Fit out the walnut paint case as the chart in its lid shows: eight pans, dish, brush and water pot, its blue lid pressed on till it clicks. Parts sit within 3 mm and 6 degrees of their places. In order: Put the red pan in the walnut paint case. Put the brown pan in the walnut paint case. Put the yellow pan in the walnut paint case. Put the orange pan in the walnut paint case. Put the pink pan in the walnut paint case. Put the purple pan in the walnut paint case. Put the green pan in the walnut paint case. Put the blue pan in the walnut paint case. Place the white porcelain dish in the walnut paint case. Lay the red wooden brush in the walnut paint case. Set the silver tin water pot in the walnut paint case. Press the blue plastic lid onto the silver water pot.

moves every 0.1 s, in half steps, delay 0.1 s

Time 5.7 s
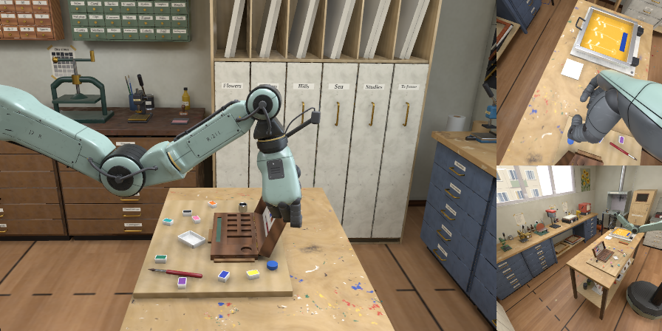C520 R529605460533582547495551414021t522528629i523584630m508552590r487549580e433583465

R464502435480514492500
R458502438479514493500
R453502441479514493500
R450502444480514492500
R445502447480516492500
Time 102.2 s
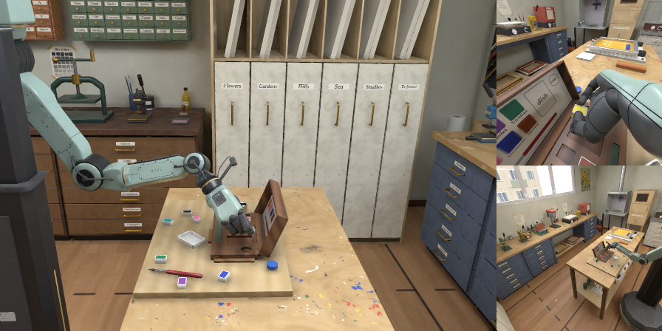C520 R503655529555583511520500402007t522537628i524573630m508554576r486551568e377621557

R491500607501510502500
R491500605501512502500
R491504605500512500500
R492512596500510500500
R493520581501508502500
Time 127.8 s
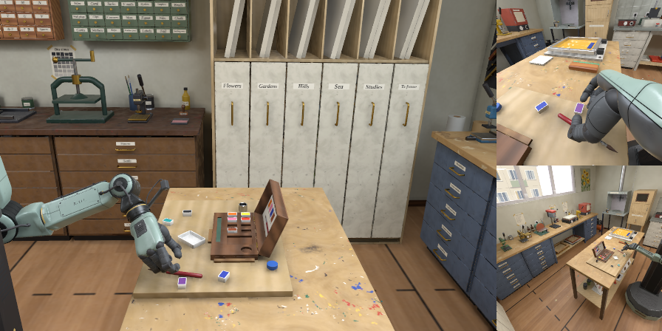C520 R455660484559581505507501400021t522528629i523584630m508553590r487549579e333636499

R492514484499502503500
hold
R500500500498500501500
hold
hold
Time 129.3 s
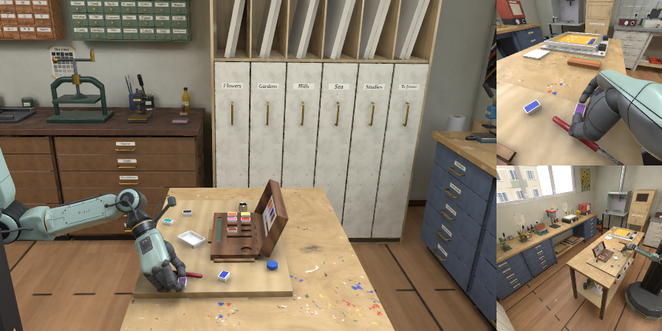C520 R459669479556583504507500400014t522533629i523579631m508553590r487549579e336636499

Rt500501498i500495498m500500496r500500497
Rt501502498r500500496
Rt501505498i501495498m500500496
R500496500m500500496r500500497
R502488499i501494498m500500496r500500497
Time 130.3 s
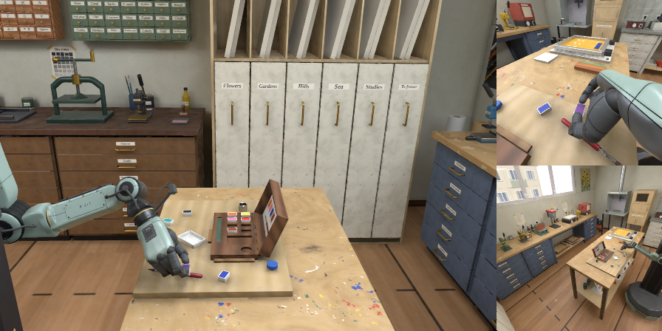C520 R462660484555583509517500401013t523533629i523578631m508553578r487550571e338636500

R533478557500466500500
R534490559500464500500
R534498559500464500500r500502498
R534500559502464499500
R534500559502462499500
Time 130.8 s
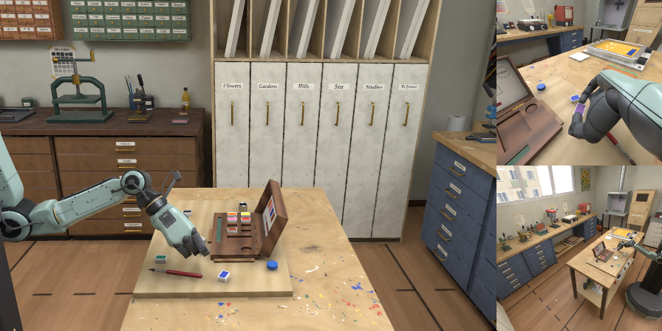C520 R471656501548584526548500412014t523533629i523578631m508554576r487551568e343635501

R534500559502462499500
R534500559502464499500
R534500559500464500500
R536500560500464500500
R536500560502464499500
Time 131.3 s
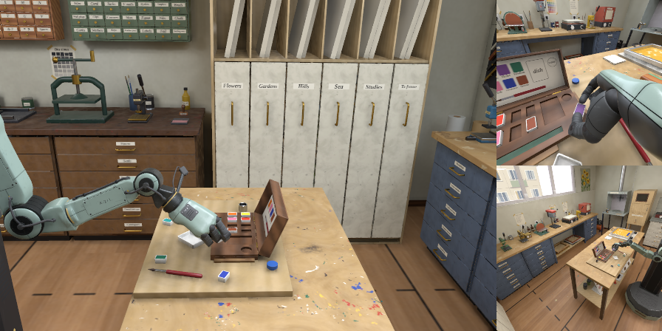C520 R480656518536584541575500434014t523533629i523578631m508554576r487552567e351633502

R534500559502464499500
R534500559502464499500
R535500561503462501500
R536500560503464501500
R536500558502464499500
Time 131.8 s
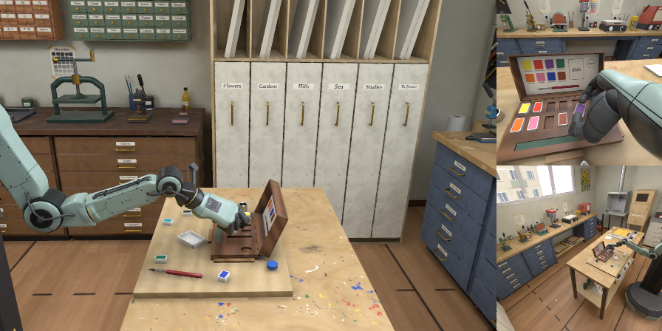C520 R491656538517583552595500468014t523533629i523578631m508554576r487552567e367627503

R534502559500464500500
R534504559500466500500
R531512554502468499500
R527520545502472499500
R517526530500482500500t499503498
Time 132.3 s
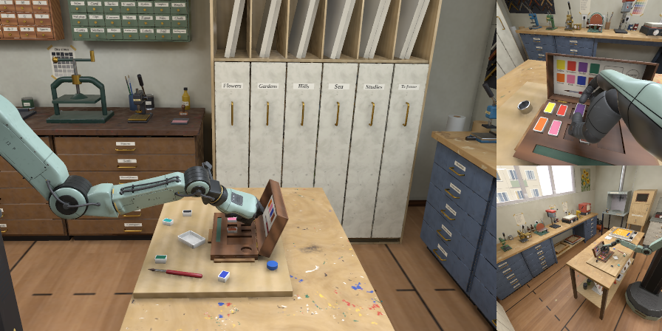C520 R499658552501583555600500497014t523533629i523578631m508554576r487552567e381620506

R510528515500492500500
R503522505
R500510500502500499500
hold
hold
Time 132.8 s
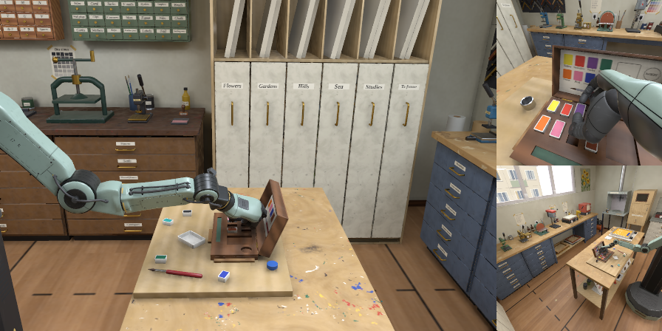C520 R500663555498583556600500504014t522533629i523578631m508554576r487552567e386616507

hold
R500502500499502498500
R499504498
R497504499499500498500
R499506498
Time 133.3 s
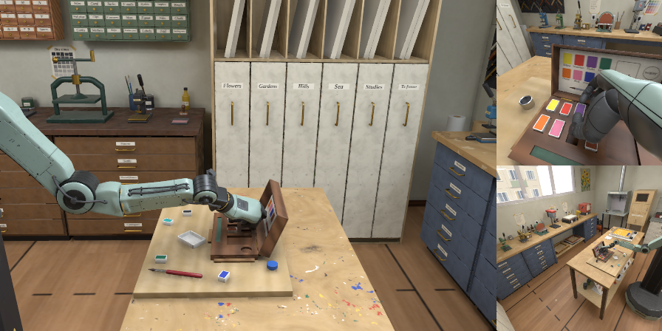C520 R500663555499583555600499503014t522533629i523578631m508554576r487552567e386616507

R500508500
R500508500
R500506500
R500506500
hold
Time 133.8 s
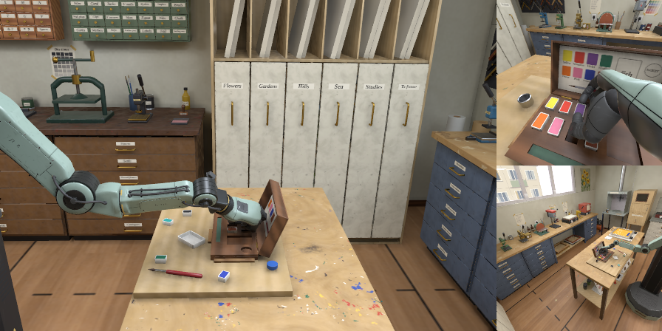C520 R500666555499583555600499503014t522533629i523578631m508554576r487552567e385616507

hold
hold
Rt500502499i501497499
Rt499500500i500499500
Rt500499500i500501500
hold
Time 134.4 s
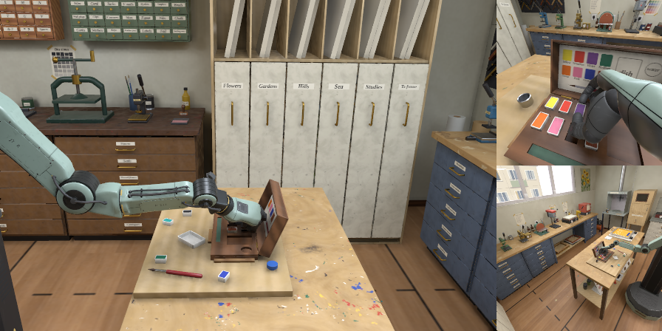C520 R500666555499583555600499503014t522533629i523578631m508554576r487552567e385616507

Rt501498500i500502500
Rt500498500i499503500m500499505r500498505
Rt500499500m500500507r500496508
Ri500501499m500500507r500497509
Rm500500507r500499507
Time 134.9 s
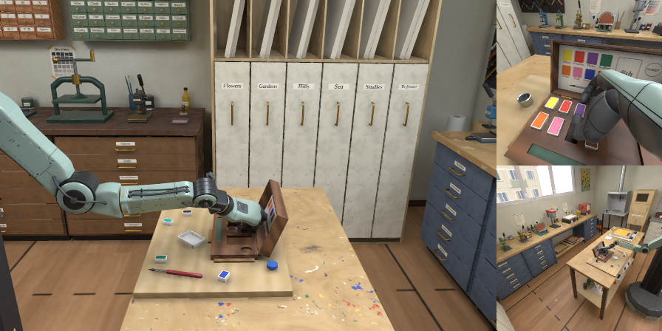C520 R500666555499583555600499503018t523531629i523582631m508553582r487549573e386616507

R500496500m500499506r500500505
R496486497m500499505
R489472492503500501500
R477464480507500501500
R460460464513500500500
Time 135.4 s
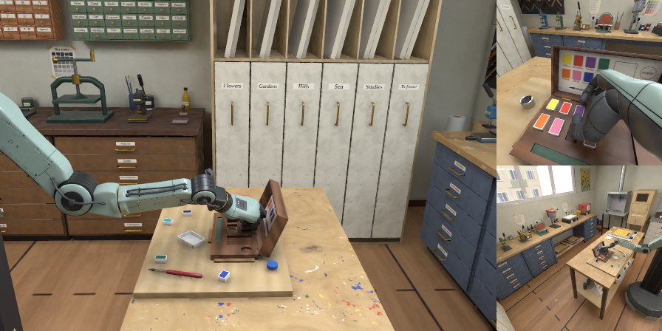C520 R499661554499582557600499503017t522531629i523581630m508552589r487549579e384617506

R445466451516502501500t500498500i500503500
R431478442517502503500
R427490438514500502500
R426498436512500501500
R426500436510500502500
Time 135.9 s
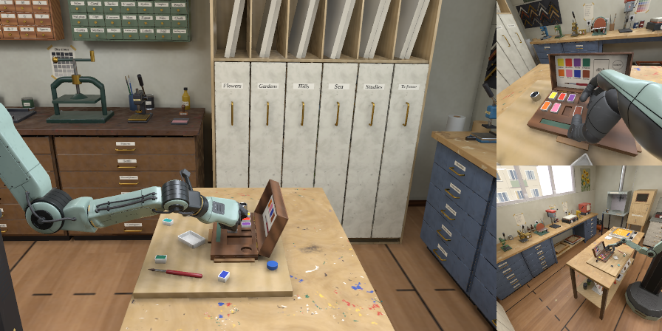C520 R480655538501574567600499500020t522529629i523584630m508552589r487549579e364629497

R426502436
R426502436499500503500
R424500437496500502500
R425502439492500502500
R425508439487500502500
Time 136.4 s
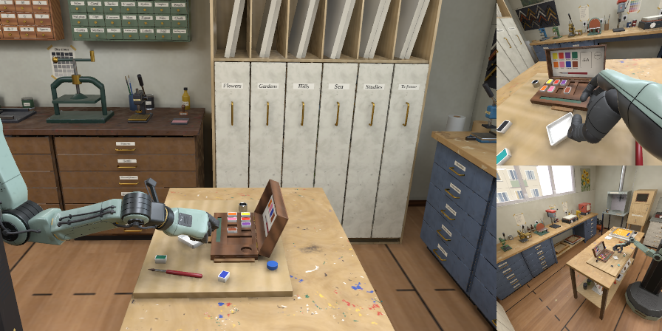C520 R461654522501574567600499499020t522529629i523584630m508552589r487549579e349634495

R427516438483500502500
R429526437481500503500
R435532445481498503500
R447532457481498503500
R465526470486500503500
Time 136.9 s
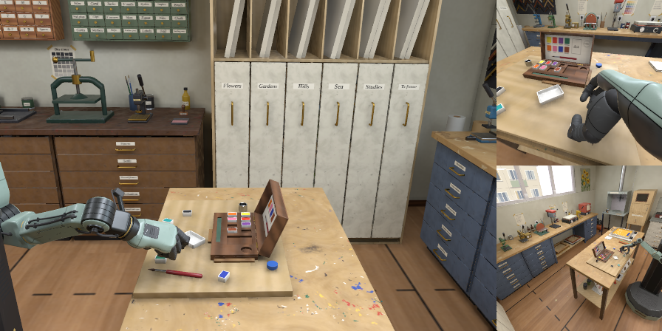C520 R442661505501584554600500498020t522529629i523584630m508552589r487549579e332636496

R483518484492500502500
R495508494
hold
hold
hold
R500510513
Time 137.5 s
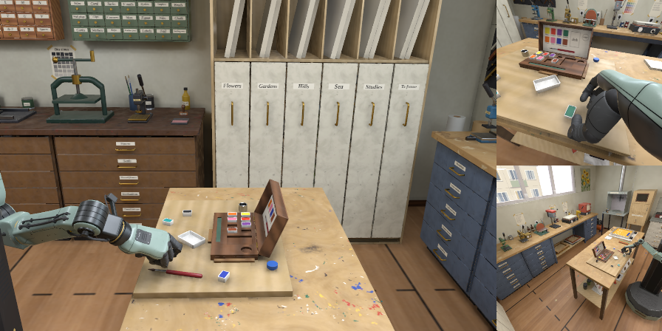C520 R438664502501587550600500498020t522529629i523584630m508552589r487549579e328637497

R501520524
R500522527
R501520524499500498500t500502500i500498500
R500514513t500505500i500495500
R499506503
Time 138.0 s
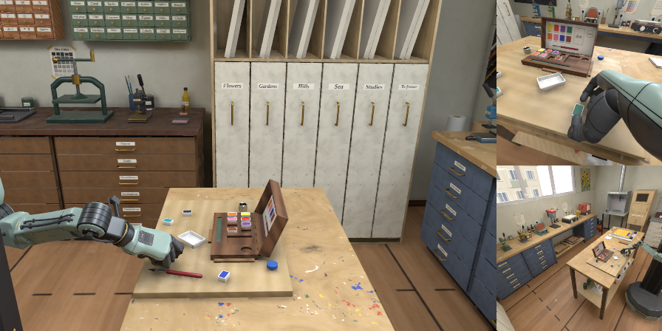C520 R439668508501587550600500498020t522529629i523584630m508552589r487549579e326637498

Ri500495500
hold
Rt500497500i500499500
Rt500499499i500498499m500500499r500500499
Rt500502498i500496498m500500496r500500496
Rt500504498i501495498
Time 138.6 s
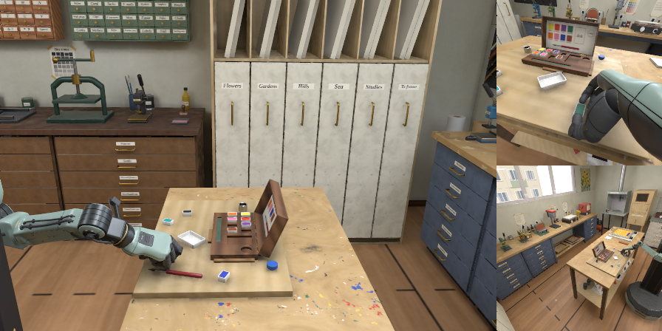C520 R438669508501587549600500498014t522532629i523578630m508552589r487549579e326637498

Rt501505499m500500496r500500496
R502496499t500504499m500500496r500500497
R502488499m500500496r500500497
R511472504m500500496r500501497
R525456514m500500496r500501497
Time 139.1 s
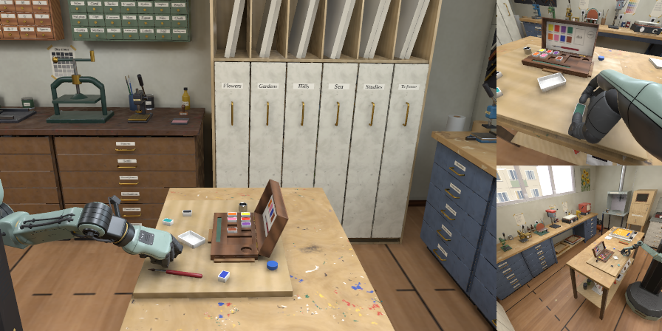C520 R439667508501587550600500498013t523533629i523578630m508552582r487549573e326637498

R545450529500498500500
R566454543t500504498m500500497r500501497
R583468550500498500500
R589482554500498500500m500501498r500501498
R590492556500498500500
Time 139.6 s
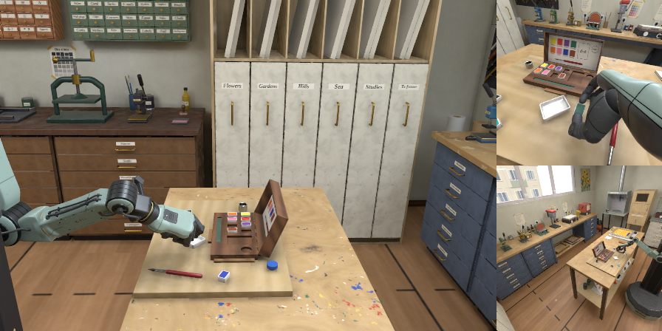C520 R456656518500587549600500500013t523533629i523578630m508553577r487550569e342635496

R590496556499498498500
R588498557
R590500556501498497500
R590502556
R589502554499500498500
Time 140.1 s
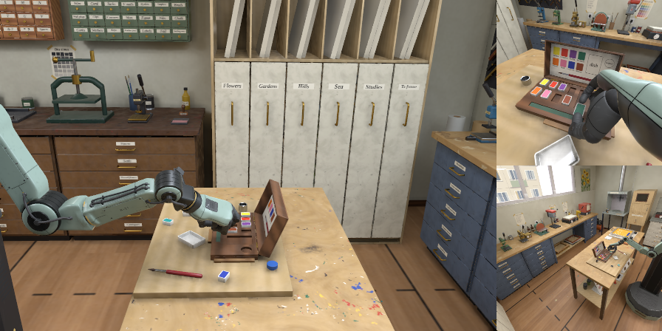C520 R481656534498587549600500503014t523533629i523578630m508553576r487551568e366628499

R580510550499500498500
R570520543
R548528530
R527528514499500498500
R511522504
